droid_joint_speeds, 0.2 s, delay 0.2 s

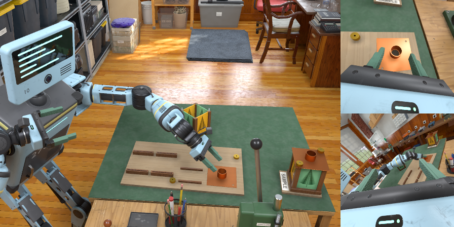R joints 95 50 -13 134 -88 60 42, 405 -138 415, 48 87 -7, 81 -47 -35, 110. L joints 117 27 -91 58 -124 49 47, 812 252 77, 75 3 -66, 5 -100 0, 65. Torso joints 375. Base. Camera 1130 -783 1028, -39 75 -54, 89 45 -2

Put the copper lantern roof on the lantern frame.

[0.00, 0.00, 0.00, 0.00, 0.00, 0.00, 0.00, 0.00, -0.14, -0.27, 0.04, -0.58, 0.13, -0.25, -0.30, 0.41, 0.000, 0.000, 0.000, 0.00]
